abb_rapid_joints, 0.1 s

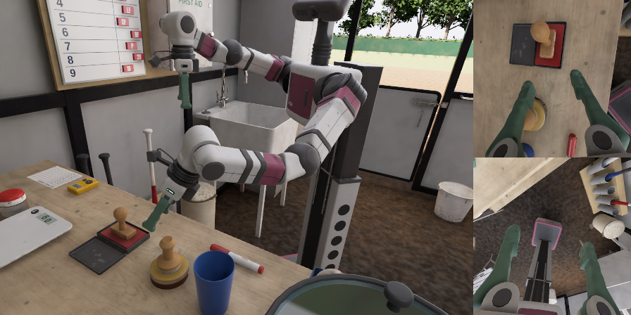R joints 105 0 18 -157 115 -153, 525 48 287, 0 0 -100, 0 -100 0, 100. L joints 45 42 54 -131 79 -35, 619 345 86, 47 -16 -87, -42 -91 -6, 60. Torso joints 790. Camera 598 902 476, -26 -88 -41, -96 26 4
T_ROB_R: MoveAbsJ [105.0,0.5,17.5,-156.9,115.0,-152.5], vmax, fine, tool0;
T_ROB_R: g_MoveTo 100.0;
T_ROB_L: MoveAbsJ [45.3,42.2,54.4,-130.7,79.3,-35.4], vmax, fine, tool0;
T_ROB_L: g_MoveTo 60.2;
Set_torso [790.4];

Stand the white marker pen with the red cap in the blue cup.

T_ROB_R: MoveAbsJ [104.9,0.4,17.7,-157.0,115.1,-152.5], vmax, fine, tool0;
T_ROB_L: MoveAbsJ [44.8,44.8,55.8,-130.9,88.8,-40.5], vmax, fine, tool0;
T_ROB_L: g_MoveTo 46.2;
